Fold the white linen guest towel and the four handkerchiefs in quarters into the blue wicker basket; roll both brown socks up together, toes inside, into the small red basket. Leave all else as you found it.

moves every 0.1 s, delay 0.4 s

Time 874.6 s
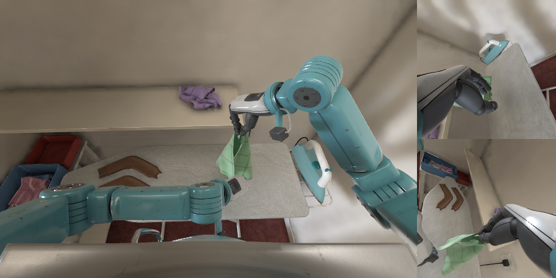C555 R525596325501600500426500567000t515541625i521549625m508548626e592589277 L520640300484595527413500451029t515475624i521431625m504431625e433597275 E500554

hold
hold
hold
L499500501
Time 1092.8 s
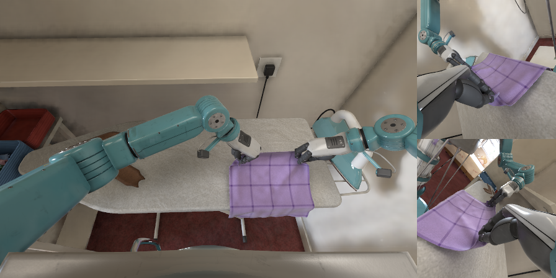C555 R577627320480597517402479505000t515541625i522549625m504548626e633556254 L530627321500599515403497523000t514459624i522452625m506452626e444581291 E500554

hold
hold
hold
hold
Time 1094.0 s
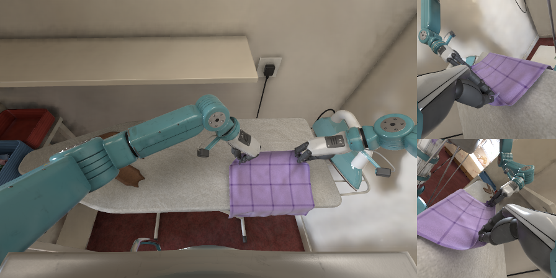C555 R577627321480596517402479505000t515541625i522549625m504548626e633556254 L530627322500599516403496522000t514459624i522452625m506452626e444581291 E500554

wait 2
R500500502 L500500502
R500500505 L500500504501499500500
R500500508 L500500507
R500499509 L500500510
R501499511 L500499512
R501500512e496501510 L500499512
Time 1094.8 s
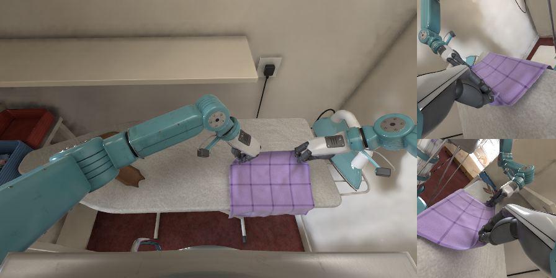C555 R577627321480596517402479505000t515541625i522549625m504548626e633556255 L530627322500599515403496522000t514459624i522452625m506452626e444581292 E500554

R500500512 L500500511
R500500510 L500500510
R500500507 L500500508
R501500505 L500500505500499499500
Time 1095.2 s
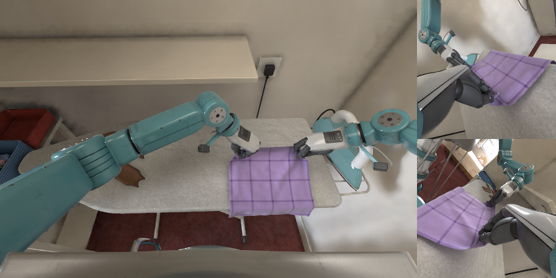C555 R578627325480596517402479505000t515541625i522549625m504548626e632558257 L530627325500599516402496522000t514459624i522452625m506452626e445580292 E500554

R501500503 L500500503
hold
hold
hold
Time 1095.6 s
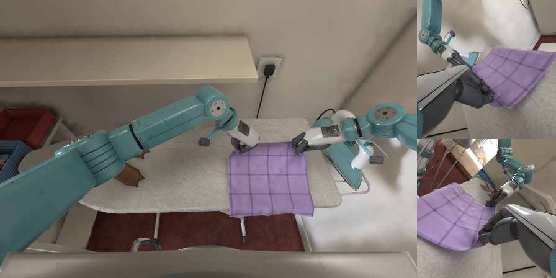C555 R578627329480596517402479505000t515541625i522549625m504548626e630558261 L531627330500599516402496522000t514459624i522452625m506452626e447578293 E500554

R500499497 L499499496500501500500
R500498492499499500500 L499498492500503501500
R501498487 L499498487499505501500
R501498483498499500500 L499498483498506501500
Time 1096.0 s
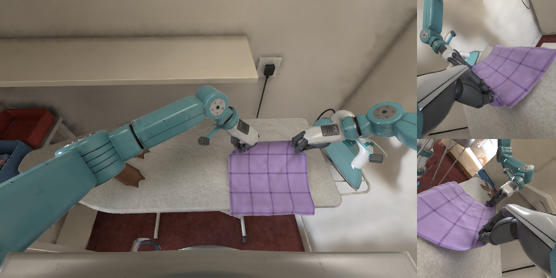C555 R578627330480596517402479505000t515541625i522549625m504548626e630558261 L531627331501599516402497521000t514459624i522452625m506452626e447578293 E500554

R501499479497498500500 L499499479498507501500
R501499477497498501500 L499499477497508501500
R501499477498498501500 L499500477497509500500
R501500477498498501500 L499500477497509500500
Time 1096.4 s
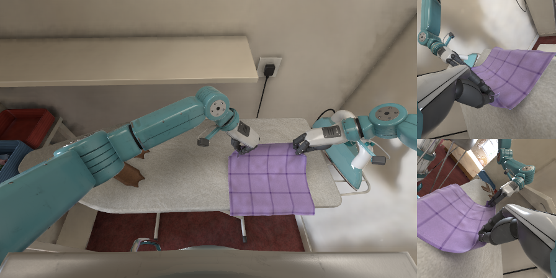C555 R578626327480597516402479504000t515541625i522549625m504548626e631557259 L530626328500599516403496525000t514459624i522452625m506452626e447578293 E500554

R501502477497498501500 L499502477497509501500
R501505477497498501500 L499505477498508501500
R501508477497498500500 L500507477498508501500
R501509477497498500500 L499509477497508501500
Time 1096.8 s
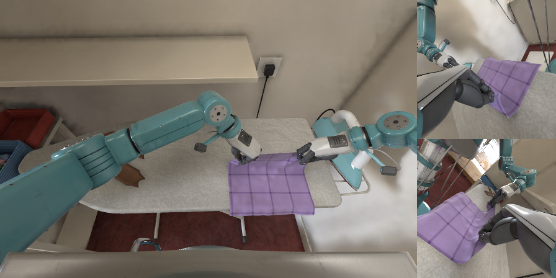C555 R578625319479597513402479503000t515541625i522549625m504548626e634555254 L530625319501599512406496535000t514459624i522452625m506452626e445580292 E500554

R501510478497498501500 L499511477497508501500
R501511479498498501500 L499512478497509501500
R501512480498498501500 L500511479498508501500
R501513480497498501500 L499512480498508501500
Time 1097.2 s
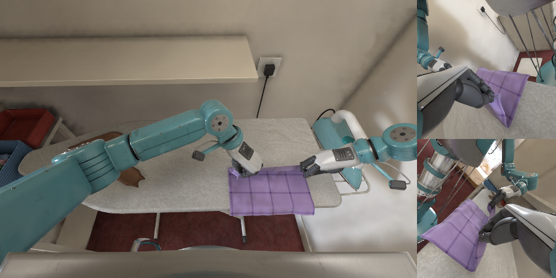C555 R578627307478597508402478500000t515541625i522549625m504548626e636552249 L530627308501600509412497548000t514459624i522452625m506452626e445582291 E500554

R501514480497498500500 L499514481497508500500
R501515482498498500500 L499515482497507500500
R501515485 L500515484498506501500
R500514488499499501500 L500514488499505501500
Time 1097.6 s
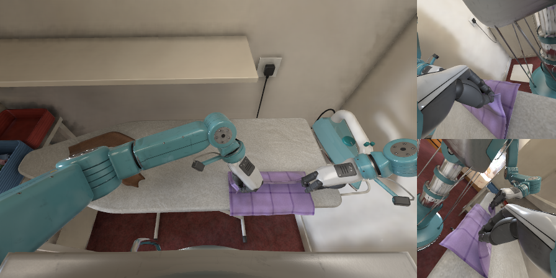C555 R579632299477597505403477498000t515541625i522549625m504548626e637552246 L530632299501600505418498558000t514459624i521452625m506452626e445585288 E500554

R500511491 L500511492
R500508495499500500500 L499508495500501500500
R500504498 L499504497
hold
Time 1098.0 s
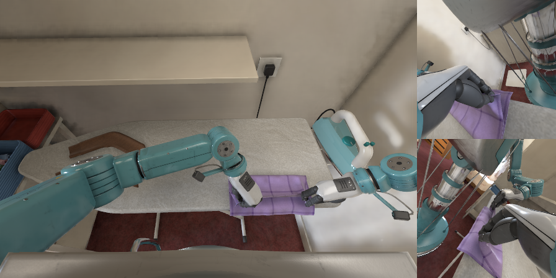C555 R579638290476597501403476496000t515541625i522549625m504548626e637553244 L529638291500600501425499566000t514459624i521452625m506452626e447588286 E500554

hold
hold
R500500499505500500500 L500500500504500500500
R501500499511500500500 L501500500509500500500
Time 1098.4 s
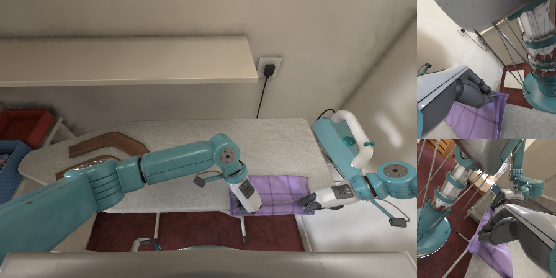C555 R579642287476597499403476496000t515541625i522549625m504548626e636554244 L529642287500600501428499569000t514459624i521452625m506452626e447589284 E500554

R501500499513500500500 L501500499511500500500
R500500499513500499500 L501500499511500500500e495497502
R500500499513500499500 L501500499511500499500
R501500499513500500500 L500500499510500499500
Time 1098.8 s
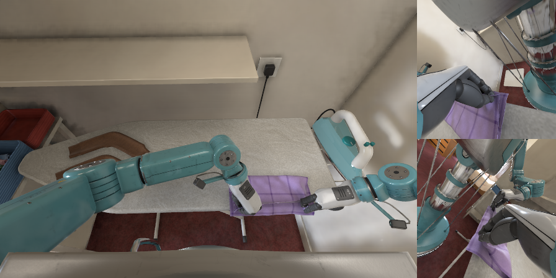C555 R579642287476597502403476495000t515541625i522549625m504548626e636554244 L529642287500600503428498569000t514459624i521452625m506452626e447589284 E500554

R501500499508500500500 L500500499506500500500
hold
R500500501
hold
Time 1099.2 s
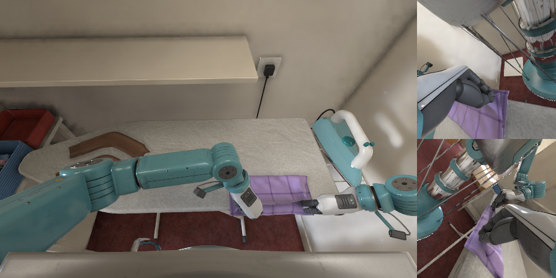C555 R579642287477594523403478490000t515541625i522549625m504548626e638551240 L530642288500598522427485567000t514459624i521452625m506452626e445589285 E500554

hold
Rt504531485i497480490m501490494 Lt504473487i497520490m499510494
Rt502517492i499494497m500499497 Lt503486494i499508496m499501497
Rt501496499i500508500m500510499 Lt501504499i500492500m498489500
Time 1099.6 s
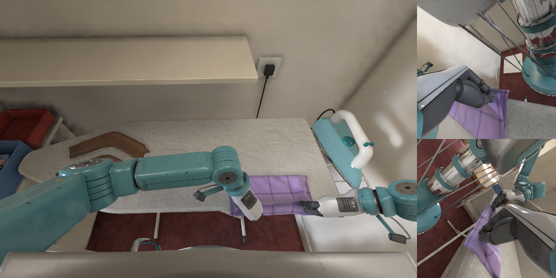C555 R579642288477593528403479489000t515541625i522549625m504548626e638550239 L530642288500597525427483567000t514459624i521452625m506452626e444589285 E500554

Rt501486500i500516500m500514500 Lt500513500i500485501m498484499
R499499500500500501500t501484500i499514499m501517500 Lt501516501i499482501m498483500
Ri499512500m501512501 Li499486500m499489500
R500500500t500495500i500505500m501505500 Lt500505500i499495499m499496500
Ri500501500
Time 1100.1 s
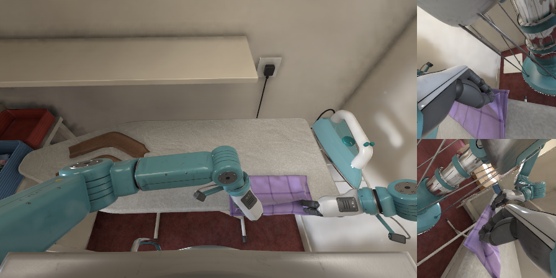C555 R579642288477593528403479489000t514542624i522551625m503551625e638550239 L530642288500597525427483567000t515459623i522450625m505449625e444589285 E500554

Rt500501500i500499500m500499500 Lt500499500m500501500
hold
L500499500
hold
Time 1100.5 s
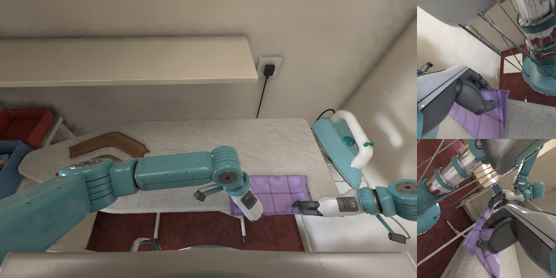C555 R579642288476593528403478489024t515527624i521566625m504566625e638550239 L530642288500597525427483567025t515473624i521433626m504433625e444589285 E500554

R500499500
hold
hold
L500499500
hold
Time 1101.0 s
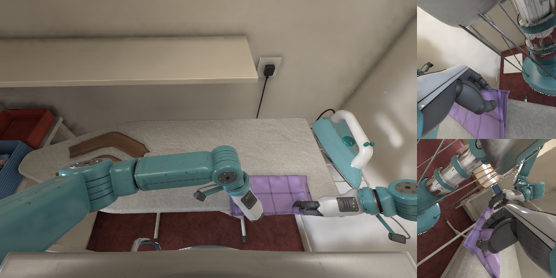C555 R579642288476593528403478489023t515528624i521565625m504566625e638550239 L530642288500597525427483567024t515472624i521434625m504434625e444589285 E500554

hold
hold
hold
hold
hold
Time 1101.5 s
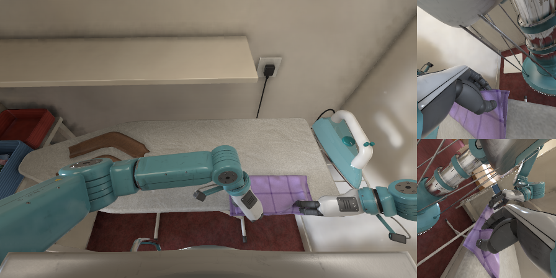C555 R579642288476593528403478489023t515528624i521565625m504566625e638550239 L530642288500597525427483567024t515472624i521434625m504434625e444589285 E500554

Re500503495
Re500505492
R500500499e499507493
Re499506493
Re499506492
Re499507492
Re498509491
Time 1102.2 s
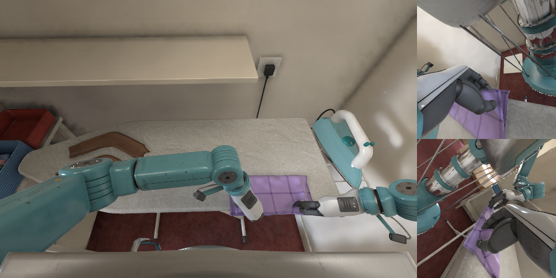C555 R579642288476593528403478489023t515528624i521565625m504566625e638551237 L530642288500597525427483567024t515472624i521434625m504434625e444588285 E500554

Re497511489
R499500500e496513488
Re496513487
Re494515485
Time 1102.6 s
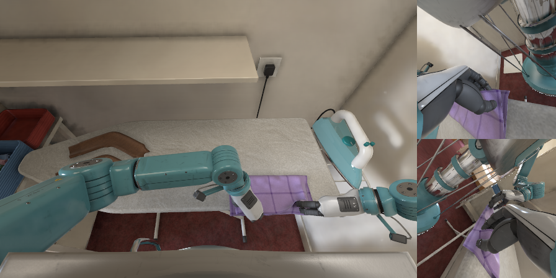C555 R579642287476593527403478489023t515528624i521565625m504566625e638553234 L530642288500597525427483567024t515472624i521434625m504434625e444588285 E500554

Re492519483
Re490521482
R500500500e487524482
Re484526482
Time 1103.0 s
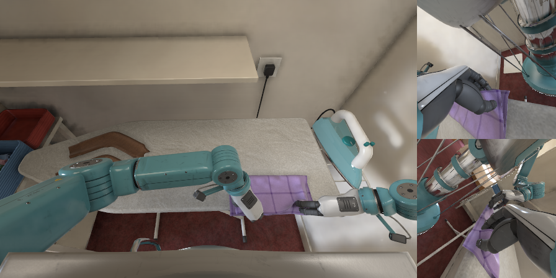C555 R579642287476593528403478489023t515528624i521565625m504566625e636559229 L530642288500597525427483567024t515472624i521434625m504434625e444588285 E500554

Re482527483
Re479528485
Re477528486
Re474529489
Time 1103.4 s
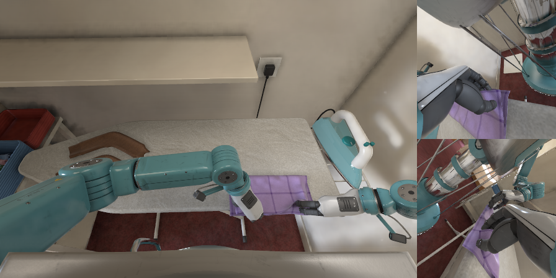C555 R579642288476593528403478489023t515528624i521565625m504566625e632568221 L530642288500597525427483567024t515472624i521434625m504434625e444589285 E500554

R501500499e479521491 L499499498
R502499496e490508493 L499498495
R503497493500500499500 L498496492
R504495490 L497494489
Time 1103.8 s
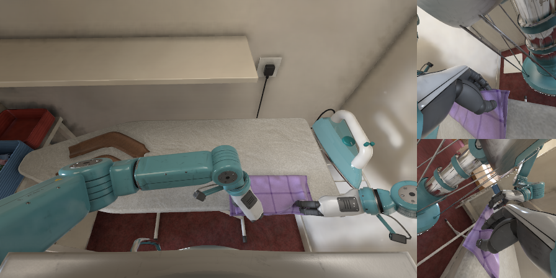C555 R579642288476593528403478489023t515528624i521565625m504566625e623580214 L530642288500597525427483567024t515472624i521434625m504434625e444588285 E500554

R504494489499501500500 L495492489
R503493489498503502500 L493491490498498500500
R502492490496506504500 L492490492495495499500
R502492490494508505500 L492489493493492499500
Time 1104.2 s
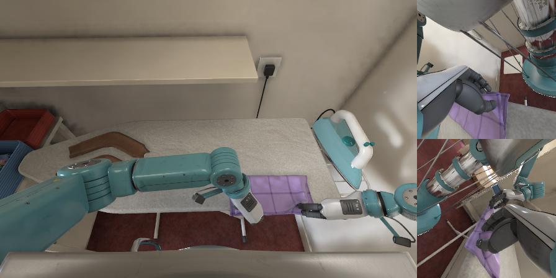C555 R580641285477593528403479489023t515528624i521565625m504566625e617585210 L529640285500597525427483567024t515472624i521434625m504434625e443589285 E500554

R501491491492509506500 L491489495493491499500
R501491492492509506500 L490490496493491499500
R501491493492509506500 L489490497493491499500
R500491493492510506500 L488489497493492499500
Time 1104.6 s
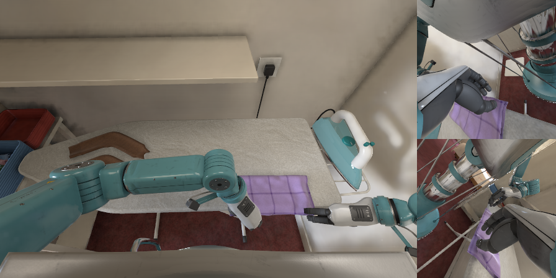C555 R581638281475593526403476495023t515528624i521565625m504566625e617582205 L527637281500598522425486565024t515472624i521434625m504434625e440589284 E500554

R500491494493509506500 L488490498493492499500
R501492496494508506500 L489491499493493500500
R501493498495507504500 L491493500495494500500
R500495499496505503500 L493495500497496499500
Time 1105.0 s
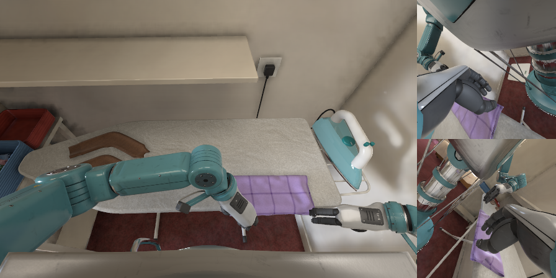C555 R582634277469594518407467514023t515528624i521565625m504566625e617580201 L522631279500599510416494554024t515472624i521434625m504434625e434590282 E500554

R500497499 L496497500498497499500
R500499500499501501500
R500500500 L500500501
hold
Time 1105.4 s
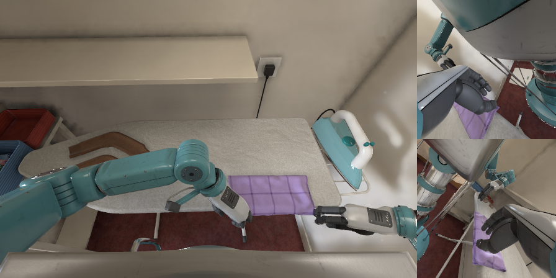C555 R582630275464592514412462528023t515528624i521565625m504566625e615579197 L517628278500600502411499545024t515472624i521434625m504434625e428590281 E500554

hold
R497501500501501501500t500494500i500507500m500506500 L500499502500499500500t500506500i500494500m500493500
R494503500502503503500t500488500i500512500m500512500 L500498505500498500500t500512500i500489500m500488500
R490505500502506504500t500484500i500517500m500516500 L500496509500497500500t500511500
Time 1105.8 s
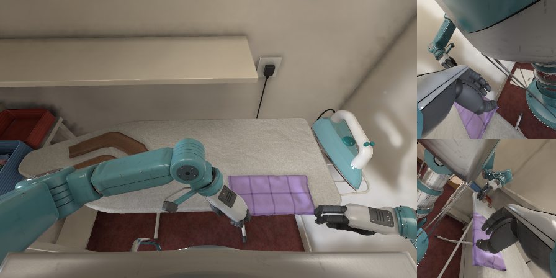C555 R581630275463592513413461530023t515528624i521565625m504566625e615579197 L516627278500600500410500544024t515472624i521434625m504434625e426590280 E500554

R486506500503508505500t500482500i500518500m500518500 L501495512500496500500
R483507500505509507500t500481500i500518500m500518500 L502496514500495501500
R482509500505511508500t500482500i500515500m500517500 L503496516499494501500
R481510501505511508500t500488500i500510500 L504496517500493500500
